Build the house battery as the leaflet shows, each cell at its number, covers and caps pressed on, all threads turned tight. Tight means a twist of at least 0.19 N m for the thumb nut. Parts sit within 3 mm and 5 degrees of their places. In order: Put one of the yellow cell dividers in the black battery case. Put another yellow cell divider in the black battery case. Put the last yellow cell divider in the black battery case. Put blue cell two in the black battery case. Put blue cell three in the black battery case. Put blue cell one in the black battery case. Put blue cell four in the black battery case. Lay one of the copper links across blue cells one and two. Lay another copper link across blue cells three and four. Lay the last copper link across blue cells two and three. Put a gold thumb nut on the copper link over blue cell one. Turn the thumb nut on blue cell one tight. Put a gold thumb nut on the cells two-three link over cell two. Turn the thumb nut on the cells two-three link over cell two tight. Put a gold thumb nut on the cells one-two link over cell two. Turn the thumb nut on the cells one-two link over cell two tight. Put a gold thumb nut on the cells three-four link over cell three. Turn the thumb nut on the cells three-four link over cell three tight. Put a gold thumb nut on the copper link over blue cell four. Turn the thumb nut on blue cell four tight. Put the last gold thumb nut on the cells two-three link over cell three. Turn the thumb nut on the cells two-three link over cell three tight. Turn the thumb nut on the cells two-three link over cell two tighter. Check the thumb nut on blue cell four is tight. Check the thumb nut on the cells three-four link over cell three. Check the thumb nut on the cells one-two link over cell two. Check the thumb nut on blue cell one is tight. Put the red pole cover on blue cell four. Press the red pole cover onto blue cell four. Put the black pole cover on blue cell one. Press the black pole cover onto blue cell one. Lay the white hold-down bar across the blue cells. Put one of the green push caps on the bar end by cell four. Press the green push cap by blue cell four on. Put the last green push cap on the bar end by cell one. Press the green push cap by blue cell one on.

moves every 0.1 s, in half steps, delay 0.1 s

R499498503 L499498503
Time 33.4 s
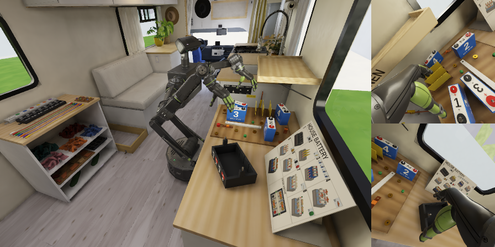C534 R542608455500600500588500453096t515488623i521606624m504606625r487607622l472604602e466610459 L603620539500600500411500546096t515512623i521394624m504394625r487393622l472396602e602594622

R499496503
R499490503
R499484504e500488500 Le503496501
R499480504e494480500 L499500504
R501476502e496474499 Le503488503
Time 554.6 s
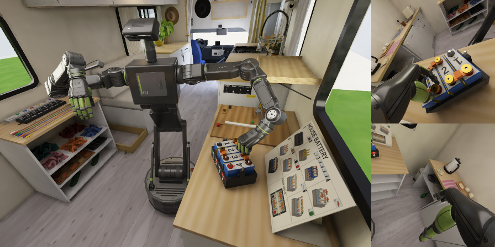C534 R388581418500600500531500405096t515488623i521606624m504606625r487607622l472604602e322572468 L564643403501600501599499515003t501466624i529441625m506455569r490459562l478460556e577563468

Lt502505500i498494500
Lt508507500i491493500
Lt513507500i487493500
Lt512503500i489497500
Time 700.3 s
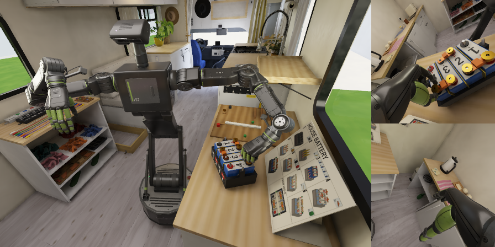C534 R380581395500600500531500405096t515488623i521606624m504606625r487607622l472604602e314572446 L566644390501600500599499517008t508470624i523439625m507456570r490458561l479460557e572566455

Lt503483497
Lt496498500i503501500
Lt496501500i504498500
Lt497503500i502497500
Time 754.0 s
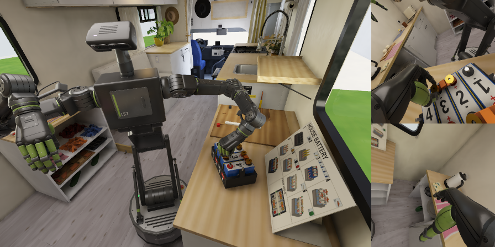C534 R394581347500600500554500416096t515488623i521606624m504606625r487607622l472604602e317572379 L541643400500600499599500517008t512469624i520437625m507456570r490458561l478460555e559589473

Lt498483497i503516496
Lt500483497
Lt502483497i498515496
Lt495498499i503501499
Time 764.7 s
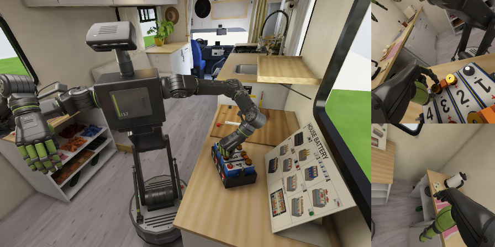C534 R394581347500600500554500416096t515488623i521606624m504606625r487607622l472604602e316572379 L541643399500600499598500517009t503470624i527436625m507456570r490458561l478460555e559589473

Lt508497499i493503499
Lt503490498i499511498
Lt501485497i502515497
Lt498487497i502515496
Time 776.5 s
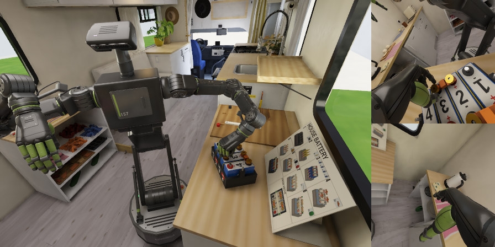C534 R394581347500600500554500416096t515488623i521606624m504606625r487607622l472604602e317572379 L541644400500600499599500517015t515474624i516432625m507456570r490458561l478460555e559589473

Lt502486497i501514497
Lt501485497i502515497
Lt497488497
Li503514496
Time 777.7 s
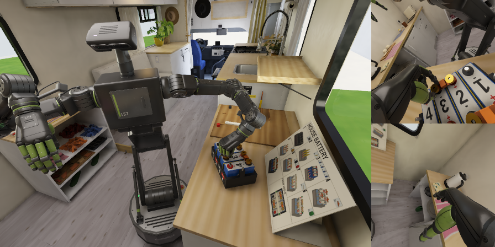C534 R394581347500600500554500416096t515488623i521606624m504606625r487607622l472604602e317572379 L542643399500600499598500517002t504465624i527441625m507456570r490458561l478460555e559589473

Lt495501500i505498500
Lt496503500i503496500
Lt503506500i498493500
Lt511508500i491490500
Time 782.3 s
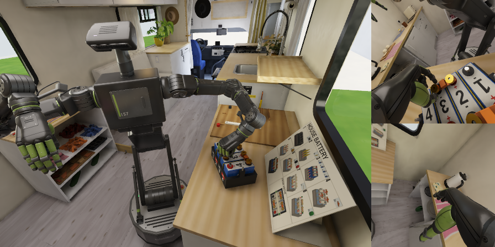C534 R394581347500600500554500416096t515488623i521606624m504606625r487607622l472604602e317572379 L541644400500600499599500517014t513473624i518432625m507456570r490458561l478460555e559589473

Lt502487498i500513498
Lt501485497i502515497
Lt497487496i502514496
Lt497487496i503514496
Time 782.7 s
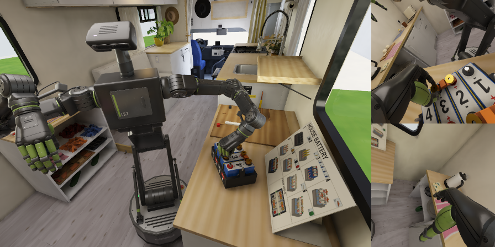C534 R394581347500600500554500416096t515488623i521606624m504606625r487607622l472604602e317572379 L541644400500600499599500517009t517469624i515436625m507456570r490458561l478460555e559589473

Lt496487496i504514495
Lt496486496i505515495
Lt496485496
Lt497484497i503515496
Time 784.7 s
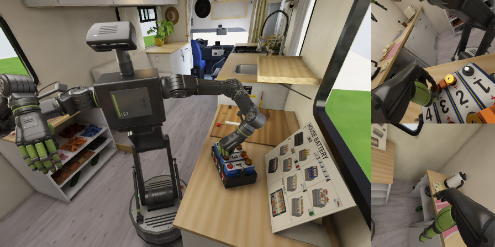C534 R394581347500600500554500416096t515488623i521606624m504606625r487607622l472604602e317572379 L541644400500600499599500517009t516469624i516436625m507456570r490458561l478460555e559589473

Lt497486496i504514495
Lt496485496i504515495
Lt497484496i504515495
Lt498483497i503515496
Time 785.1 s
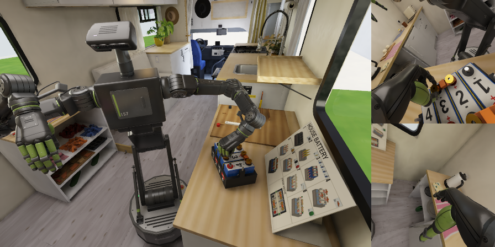C534 R394581347500600500554500416096t515488623i521606624m504606625r487607622l472604602e317572379 L541644400500600499599500517008t511469624i521437625m507456570r490458561l478460555e559589473

Lt499483497i501516496
Lt501483497i499515496
Lt495497500i502502500
Lt494499499i504499499
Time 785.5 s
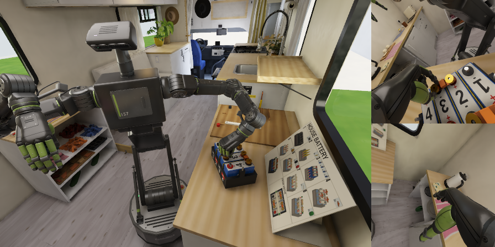C534 R394581347500600500554500416096t515488623i521606624m504606625r487607622l472604602e317572379 L541644400500600499598500517003t506466625i527441626m507456570r490458561l478460555e559589473

Lt493500499i504498499
Lt498503499i501496500
Lt506507500i495492501
Lt513508500i488491501
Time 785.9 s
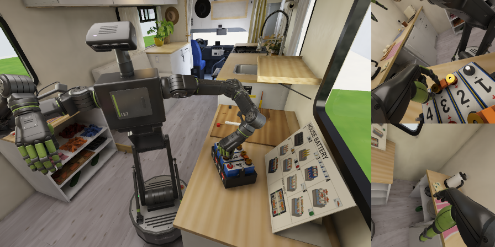C534 R394581347500600500554500416096t515488623i521606624m504606625r487607622l472604602e316572379 L541644399500600499598500517005t500468624i529440625m507456570r490458561l478460555e559589473

Lt515506500i486494500
Lt511500499i491500499
Lt505492498i497508498
Lt502486497i501514497
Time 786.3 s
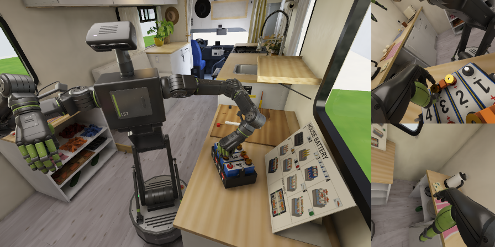C534 R394581347500600500554500416096t515488623i521606624m504606625r487607622l472604602e317572379 L541644399500600499599500517014t516473624i515433625m507456570r490458561l478460555e559589473

Lt501485497i502515497
Lt497487497
Li503514496
Lt496487497i504515496
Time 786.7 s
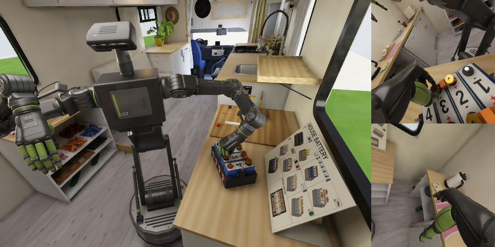C534 R394581347500600500554500416096t515488623i521606624m504606625r487607622l472604602e317572379 L541644400500600499599500517009t515469624i516436625m507456570r490458561l478460555e559589473

Lt496486496i504515495
Lt496485496i504515495
Lt497484496i503516495
Lt498483497i502516496
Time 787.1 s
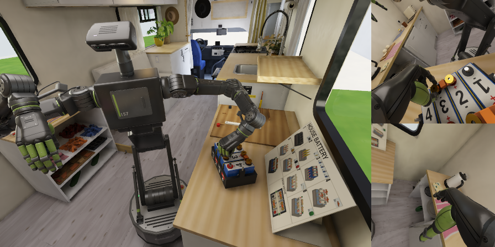C534 R394581347500600500554500416096t515488623i521606624m504606625r487607622l472604602e317572379 L541644400500600499599500517006t509468624i523438625m507456570r490458561l478460555e559589473

Lt500483497i500516496
hold
Lt496499500i504500500
Lt495501500i505498500
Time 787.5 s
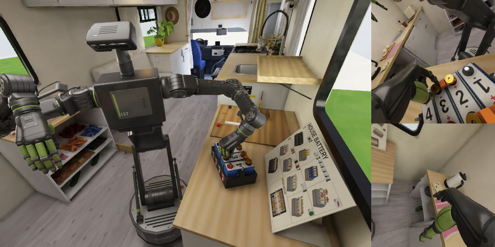C534 R394581347500600500554500416096t515488623i521606624m504606625r487607622l472604602e317572379 L541644399500600499598500517002t503465624i527442626m507456570r490458561l478460555e559589473

L498500501t497502500i504496500
Lt503506500i498493500
Lt511508500i491491500
Lt515507500i486492500
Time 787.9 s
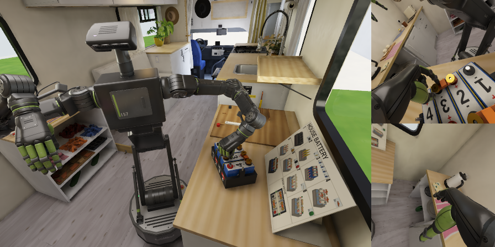C534 R394581347500600500554500416096t515488623i521606624m504606625r487607622l472604602e317572379 L541644399500600499599500517010t504470624i526435625m507456570r490458561l478460555e559589473

Lt513503500i489498500
Lt507496499i494505499
Lt503488498i500512498
Lt501484496i502515496
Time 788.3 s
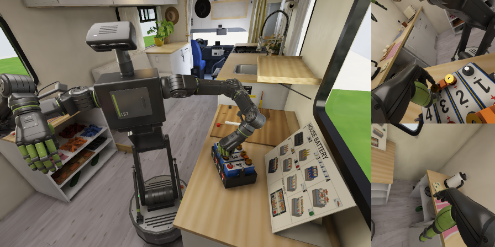C534 R394581347500600500554500416096t515488623i521606624m504606625r487607622l472604602e317572379 L541644399500600499599500517010t517470624i515435625m507456570r490458561l478460555e559589473

Lt497487497i502514497
hold
Lt496487496i503514496
Li505515495
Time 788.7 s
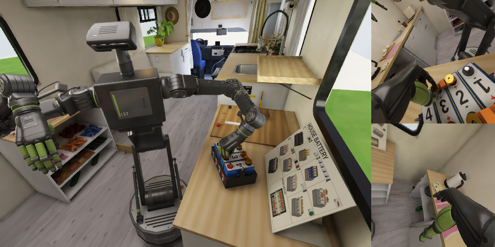C534 R394581347500600500554500416096t515488623i521606624m504606625r487607622l472604602e317572379 L541644400500600499599500517008t515469624i516436626m507456570r490458561l478460555e559589473

Lt496485496i505515495
Lt497484496i504515495
Lt499483497i502515496
Li501515496
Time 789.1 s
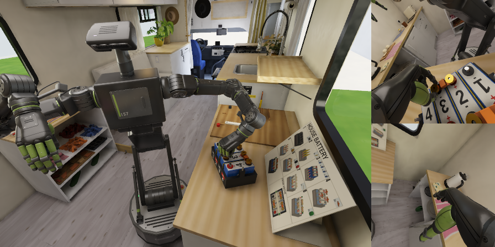C534 R394581347500600500554500416096t515488623i521606624m504606625r487607622l472604602e317572379 L541644399500600499599500517005t507467624i524439625m507456570r490458561l478460555e559589473

Lt502483497i499515496
Lt496497500i503502500
Lt495500500i505499500
Lt496502500i504497500
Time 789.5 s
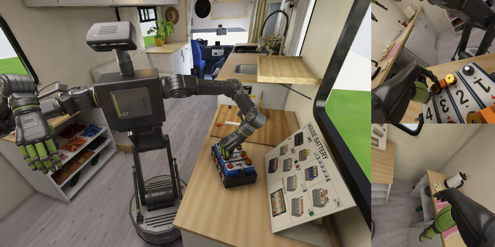C534 R394581347500600500554500416096t515488623i521606624m504606625r487607622l472604602e317572379 L541644399500600499598500517001t502465624i528441626m507456570r490458561l478460555e559589473

Lt501505500i500494500
Lt508508500i494491500
Lt514508500i488491500
Lt514505500i487495500
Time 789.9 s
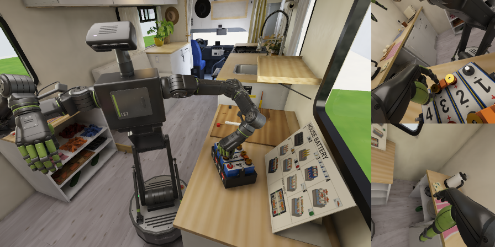C534 R394581347500600500554500416096t515488623i521606624m504606625r487607622l472604602e316572379 L541644399500600499599500517012t508472624i523434625m507456570r490458561l478460555e559589473

Lt509499499i492502499
Lt504491498i497509499
Lt501485497i501515497
Lt498486497i502515497
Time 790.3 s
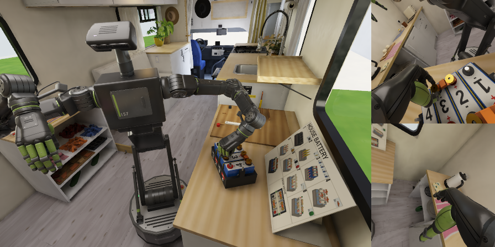C534 R394581347500600500554500416096t515488623i521606624m504606625r487607622l472604602e317572379 L541644399500600499599500517009t516470624i515436625m507456570r490458561l478460555e559589473

hold
Lt497487496i503514496
Lt497486496i504514495
Lt497485496i505515495
Lt497484496i504515495
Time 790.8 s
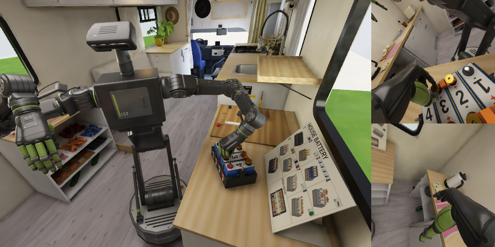C534 R394581347500600500554500416096t515488623i521606624m504606625r487607622l472604602e317572379 L541644399500600499599500517008t513469624i518437625m507456570r490458561l478460555e559589473

Lt498483497i503515496
Lt499483497i501515496
Lt501483497i500515496
Lt496496500i503503500
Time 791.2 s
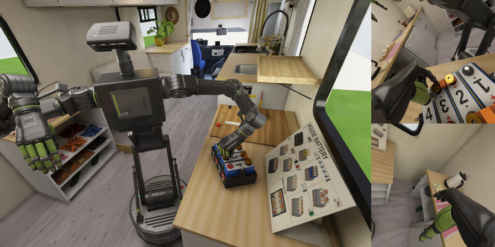C534 R394581347500600500554500416096t515488623i521606624m504606625r487607622l472604602e317572379 L541644400500600499599500517004t505467624i525440626m507456570r490458561l478460555e559589473

Lt496499500i505500500
Lt495500499i505498499
Lt498502499i502496499
Lt505506500i496492500
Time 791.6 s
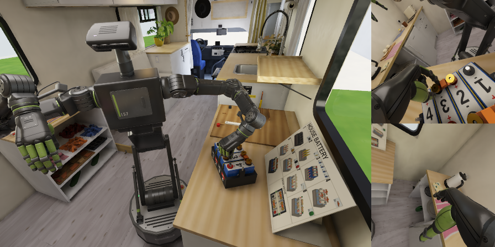C534 R394581347500600500554500416096t515488623i521606624m504606625r487607622l472604602e316572379 L541644399500600499598500517002t500466624i530441625m507456570r490458561l478460555e559589473

Lt512508500i489491501
Lt515507500i486493501
Lt512502500i490499500
Lt506494499i496506499
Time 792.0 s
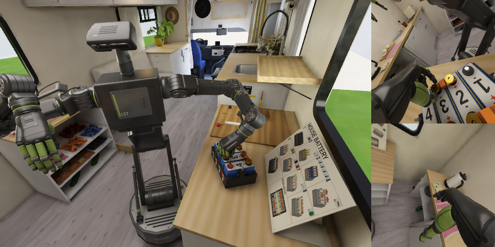C534 R394581347500600500554500416096t515488623i521606624m504606625r487607622l472604602e317572379 L541644400500600499599500517015t513473624i517432626m507456570r490458561l478460555e559589473

Lt502487497i500513497
Lt501485496i502515496
Lt497487496i502514496
Li503514496
Lt497487496i503514496
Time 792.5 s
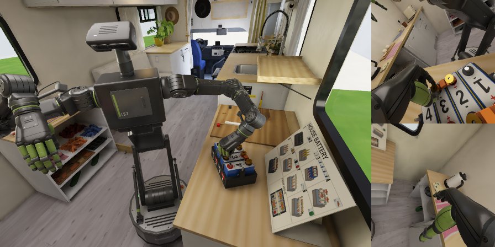C534 R394581347500600500554500416096t515488623i521606624m504606625r487607622l472604602e317572379 L541644399500600499599500517009t516470624i515436625m507456570r490458561l478460555e559589473

Lt497486497i504514496
Lt497485497i504515496
Lt497484497
Lt498484496i502515495
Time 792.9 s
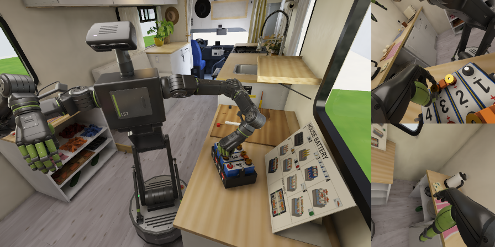C534 R394581347500600500554500416096t515488623i521606624m504606625r487607622l472604602e317572379 L541644400500600499599500517008t512469624i520437625m507456570r490458561l478460555e559589473

Lt500484496
Lt501484496i500514495
Lt497500500i503500500
Lt496502500i504497500
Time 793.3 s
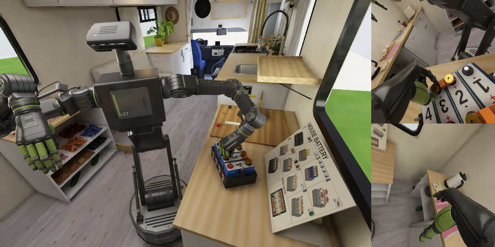C534 R394581347500600500554500416096t515488623i521606624m504606625r487607622l472604602e317572379 L541644400500600499598500517004t506467624i525440625m507456570r490458561l478460555e559589473

Lt496503500i502496500
Lt501504500i498495500
Lt507505500i492495500
Lt512505500i488496500
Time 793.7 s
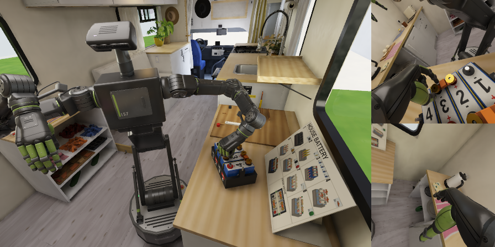C534 R394581347500600500554500416096t515488623i521606624m504606625r487607622l472604602e317572379 L541644399500600499599500517011t504471624i526435625m507456570r490458561l478460555e559589473

Lt511502499i490499500
Lt507497499i495504500
Lt503489498i500511498
Lt501485497i502515497
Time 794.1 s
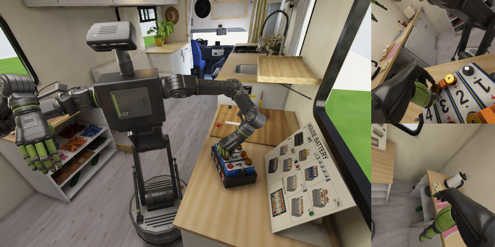C534 R394581347500600500554500416096t515488623i521606624m504606625r487607622l472604602e317572379 L541644399500600499599500517014t516473624i515433625m507456570r490458561l478460555e559589473

Lt497486497i502515496
hold
hold
Li503514496
hold
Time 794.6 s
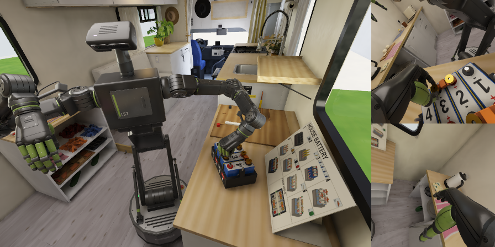C534 R394581347500600500554500416096t515488623i521606624m504606625r487607622l472604602e317572379 L541644399500600499599500517009t515470624i515436625m507456570r490458561l478460555e559589473

Lt498487496
hold
Lt498486496i502514495
Li503514495
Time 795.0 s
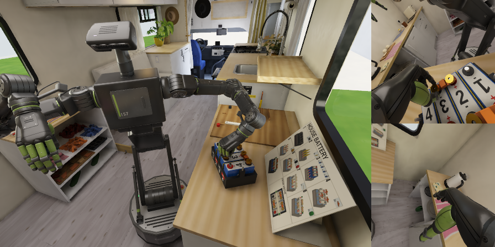C534 R394581347500600500554500416096t515488623i521606624m504606625r487607622l472604602e317572379 L541644399500600499599500517009t514470624i517436625m507456570r490458561l478460555e559589473

Lt499500500i502501500
Lt499503500i501497500
Lt499504500i500496500
Lt500503500
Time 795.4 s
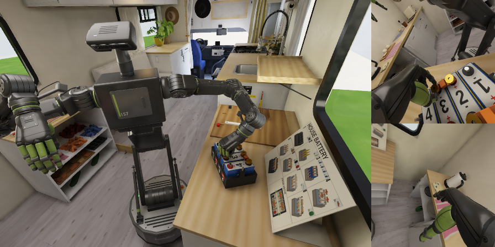C534 R394581347500600500554500416096t515488623i521606624m504606625r487607622l472604602e317572379 L541644399500600499599500517012t512472624i519434625m507456570r490458561l478460555e559589473

Lt502502500i498498500
Lt504501500i496499500
Lt505501500
Lt503498500i498503500
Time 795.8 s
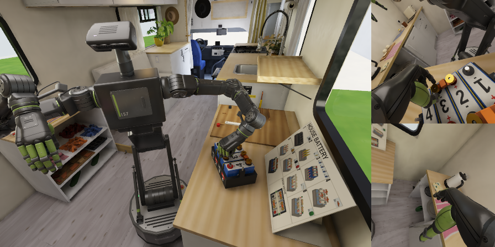C534 R394581347500600500554500416096t515488623i521606624m504606625r487607622l472604602e317572379 L541644399500600499599500517015t514474624i517432625m507456570r490458561l478460555e559589473

Lt501492499i500509499
Lt501485497i502514497
Lt500485496i502515496
Lt497488497
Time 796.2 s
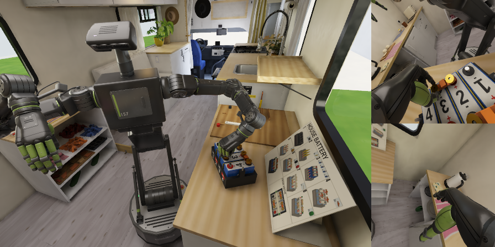C534 R394581347500600500554500416096t515488623i521606624m504606625r487607622l472604602e317572379 L541644399500600499599500517009t517469624i515435625m507456570r490458561l478460555e559589473

Lt497488497i502514496
hold
hold
Li503514496
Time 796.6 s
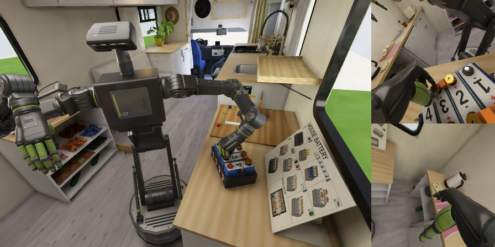C534 R394581347500600500554500416096t515488623i521606624m504606625r487607622l472604602e317572379 L541644399500600499599500517008t514469624i515436625m507456570r490458561l478460555e559589473

hold
hold
hold
hold
